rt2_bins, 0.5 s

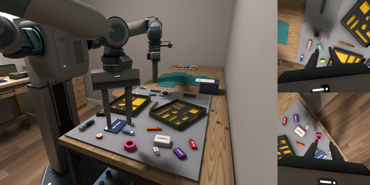R 588 -262 935, -1 0 -100, -72 -70 1, 50. L 518 232 938, 0 0 -100, 44 -90 0, 44. Base. Camera 838 -605 1180, -43 84 -34, 89 45 -4

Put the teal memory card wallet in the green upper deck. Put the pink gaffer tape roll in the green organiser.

0 140 140 94 127 128 87 155 114 140 91 128 128 151 168 128 128 128
